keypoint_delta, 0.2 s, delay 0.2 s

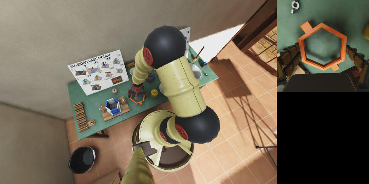R -5 873 352, 0 100 1, 99 0 -13, 120. Camera 903, 0 91 42, 100 0 0

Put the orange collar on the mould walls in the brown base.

R478397487511500498487500503
